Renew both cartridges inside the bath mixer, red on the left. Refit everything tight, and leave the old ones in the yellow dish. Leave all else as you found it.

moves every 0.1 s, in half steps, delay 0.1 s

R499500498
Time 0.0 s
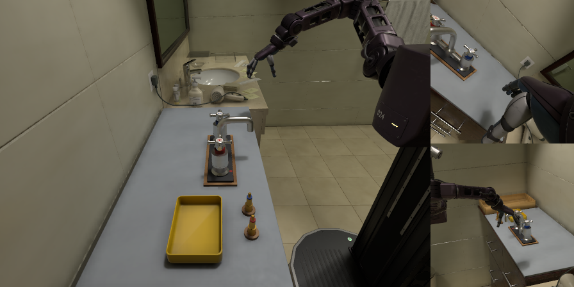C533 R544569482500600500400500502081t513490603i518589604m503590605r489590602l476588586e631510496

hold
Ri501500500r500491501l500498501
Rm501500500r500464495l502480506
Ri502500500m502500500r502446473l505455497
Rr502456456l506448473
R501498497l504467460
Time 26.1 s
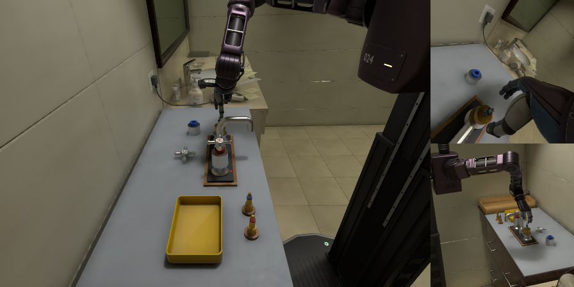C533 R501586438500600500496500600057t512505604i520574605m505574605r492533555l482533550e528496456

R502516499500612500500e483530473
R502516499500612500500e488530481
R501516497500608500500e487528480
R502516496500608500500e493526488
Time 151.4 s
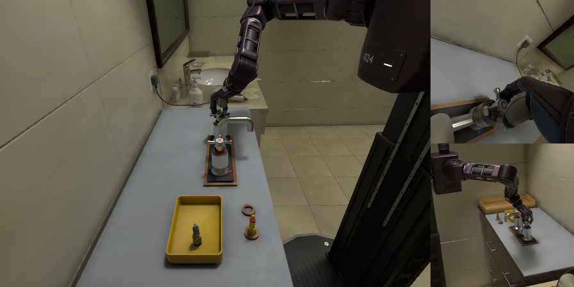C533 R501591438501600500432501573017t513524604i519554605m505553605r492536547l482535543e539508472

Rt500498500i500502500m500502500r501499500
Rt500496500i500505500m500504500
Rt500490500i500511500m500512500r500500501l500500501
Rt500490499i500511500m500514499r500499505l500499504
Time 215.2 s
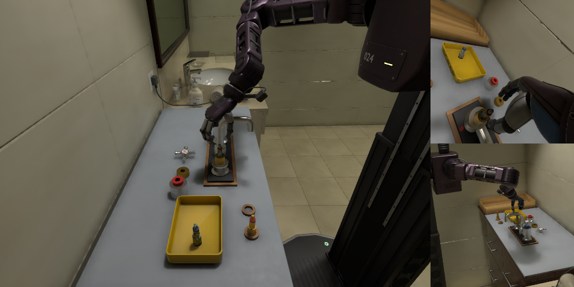C533 R500586393499600500409499458047t513510605i520569606m506569605r492534555l482533550e533513464

hold
R503500498
R503508498t500511500i500489500m500489500
R502524499t500504500i500498500m500498500
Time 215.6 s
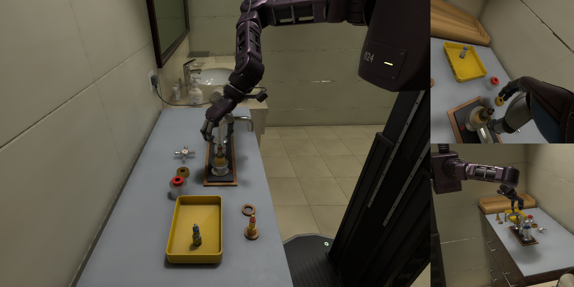C533 R500586393500600500409500458047t513510605i520569606m506569605r492534555l482533550e532513463

R502538499t500503500i500497500m500496500
R502544499t500504500i500495500m500495500
R502542499t500504500i500494500m500494500
R502536499t500504500i500494500m500495500
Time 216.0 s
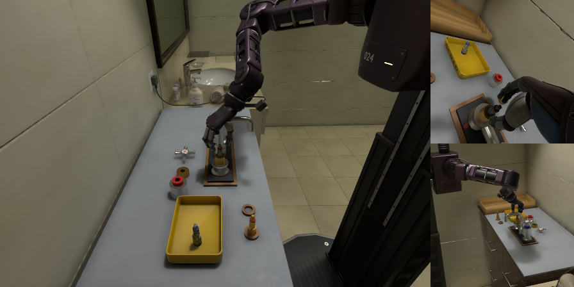C533 R501594393500600500410500457032t513517605i520561606m506561606r492534555l482533550e532517462

R501522497t500503499i500497499m500498499
R501510497t500507499i500495499m500496499r500500499l500500499
Rt500502500i500500499m500499500r500499500l501500500
Ri500501500m500501500
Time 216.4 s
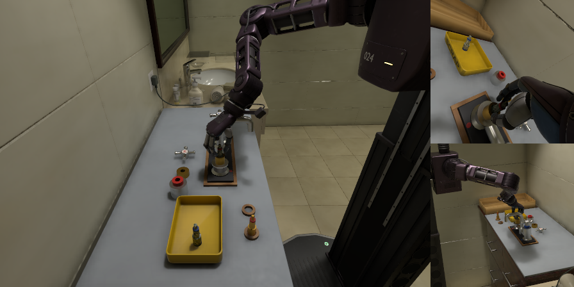C533 R500598393500600500409500458021t513522604i520556605m506556605r492534555l482533550e532521461

Rr500500501
Rt500504500i500497501m500495500
R502500499m500495500
Rt500505500i500495500m500495500
Rt500504500i500494500m500495500
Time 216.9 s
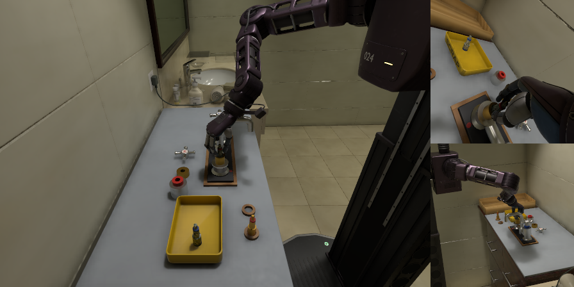C533 R500598393500600500409500458017t513525604i520555606m506554605r492534556l483533550e532521461

Rt499504500i500494500m500495500
Rt499504500i500494500m500495500
R501500497t500499500i500495500
Rt501505499i499497499m500498499r500500499l500500499
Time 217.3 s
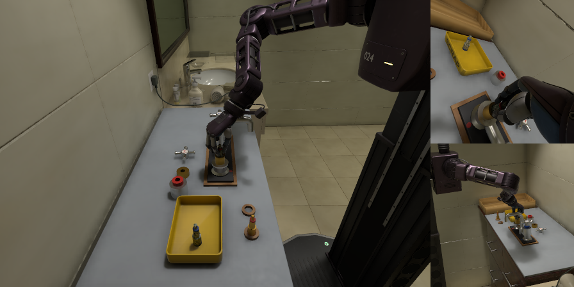C533 R500598393500600500409500458009t513528605i520549606m506549606r492534556l483533550e532521461

Rt501506498i499499499r500500498l500500498
R503492498t501508498i499497499m499497499r500500497
R503480498l500500498
R500456496r500500498
R497442488r500501498l500501499
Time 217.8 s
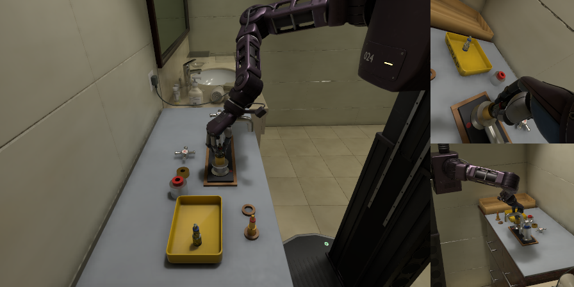C533 R501596393500600500409500457008t513528605i520549606m505548606r492534553l482533548e532520462

R486452455500504500500e473474465
R474480417500508500500e454492425
R466506392500510500500
R464520388500510500500
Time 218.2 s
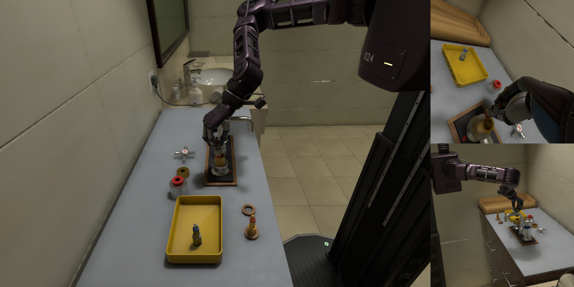C533 R499588388500600500409500459008t513528605i520548606m505548606r492535551l482534547e528515456

R466524392500510500500
R468524395498512501500
R472524405498510501500
R475524419498508501500
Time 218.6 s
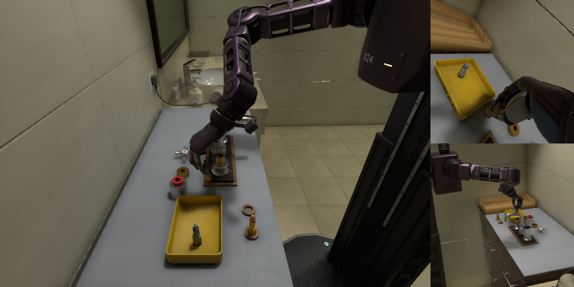C533 R491592367501600500406501465007t513528605i520548606m505548606r492535551l482534547e521521434

R482522441501506502500
R490520461
R496512482
R499504494498500501500
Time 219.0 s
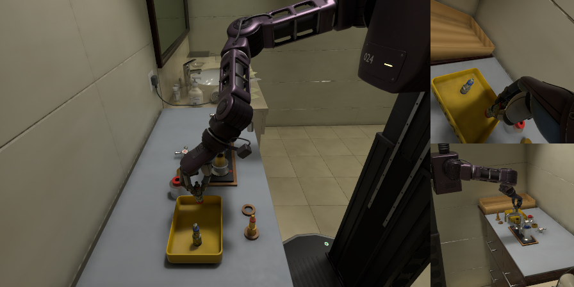C533 R486597352500600500404501471007t513528605i520548606m505548606r492535551l482534547e520525420

R502500499t500506499l500500499
hold
hold
hold
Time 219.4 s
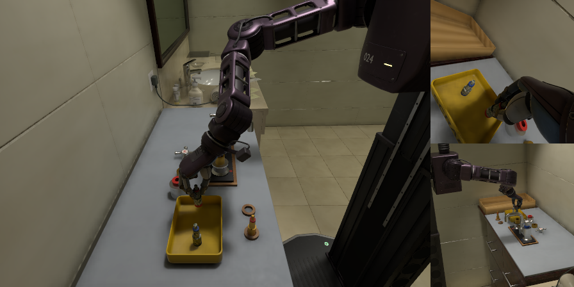C533 R486598351500600500404500471008t513528605i520548606m505548606r492535551l482534546e520526419

R502514499
R502530499
R502542499499500503500
R504544500
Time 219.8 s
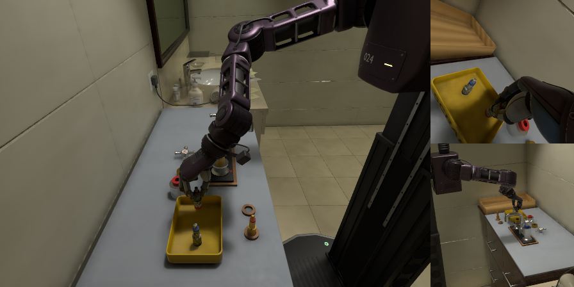C533 R486601351500600500404500471008t513528605i520548606m505548606r492535551l482534546e521528419

R504538500
R504528500
hold
R502504499
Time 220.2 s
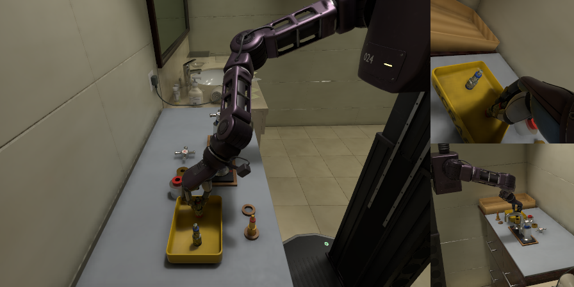C533 R486608351499600499404499471008t513528605i520548606m505548606r492535551l482534546e522533417

hold
hold
hold
R502500499500502500500t500503499i500498499m500499499
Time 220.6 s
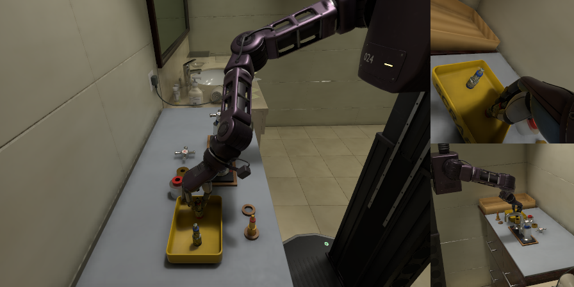C533 R486609351499600499404499471008t513528605i520548606m505548606r492535551l482534546e522533417

Rt500501500i500499500m500499500
R502500499500502500500t500498500i500502500m500502500
R501498497500502500500t500496500i500505500m500504500
R501498497500504500500t500490499i500512499m500511499r500500501l500500501
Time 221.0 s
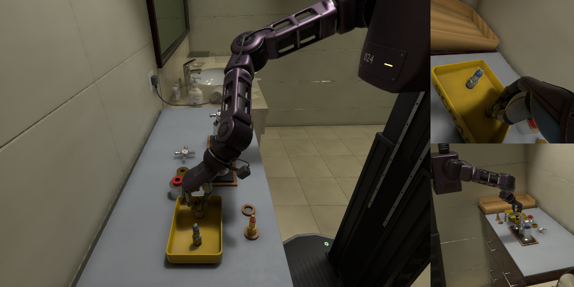C533 R486609351499600499404499472009t513527605i520549606m505549606r492535551l482534546e522534417

R502494499i499511499r500500502l500499502
R502474499t500496500i499506500m500506500
R505448497i500501500r500500502l501499502
R523432491502498499500
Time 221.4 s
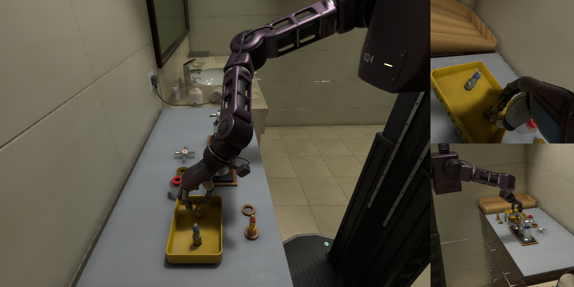C533 R486606351499600499404499473028t513519605i520560606m505559605r492535553l482533548e522533417

R543434483503494498500t500501500r500500502l500500501
R568456472502490499500l500500501
R587482462502488499500
R597500459500488500500r500499501
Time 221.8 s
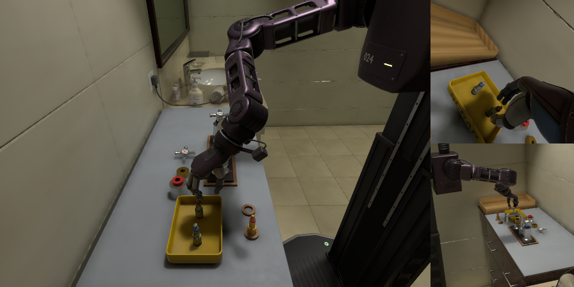C533 R495596347500600500405499469027t513520605i520559606m505559605r492535555l482532549e520526418

R595506460500488500500
R584508464500488500500
R571510470502490499500
R550512478502494499500
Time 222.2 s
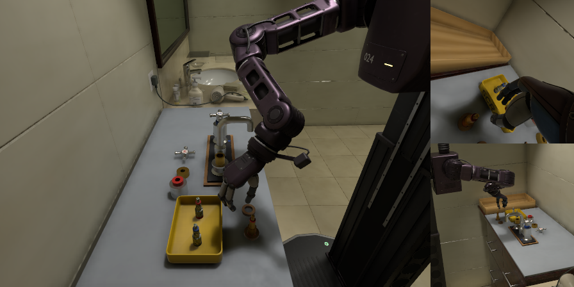C533 R513597340499600500408499461027t513520605i520559606m505559605r492534556l482532550e521529413

R533514484500496500500
R516510492
R508504497
hold
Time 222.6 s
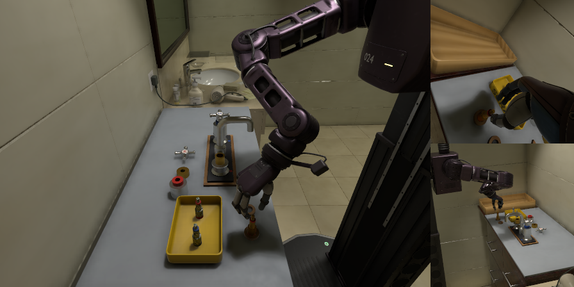C533 R518599338500600500409500459027t513520605i520559606m505559605r492534556l482532550e522531409

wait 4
R500502500
hold
hold
hold
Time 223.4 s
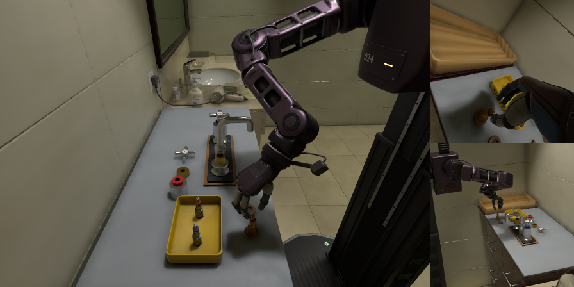C533 R518599338500600500409500459027t513520605i520559606m505559605r492534556l482532550e522531409

R503516501
R503532501
R503544501
R502546499
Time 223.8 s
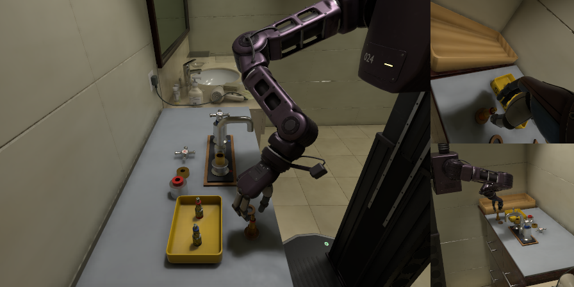C533 R518602338500600500409500459027t513520605i520559606m505559605r492534556l482532550e523533409

R502540499
R503530501
R502516499
hold
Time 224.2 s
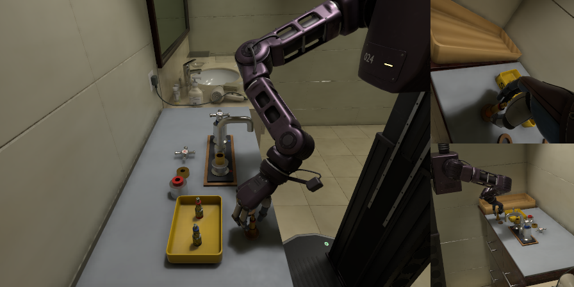C533 R518610338500600500409500459027t513520605i520559606m505559605r492534556l482532550e525538408

hold
hold
Rt500506500i500494500m501495500
hold
R502498499t500506500i500494500m500495500
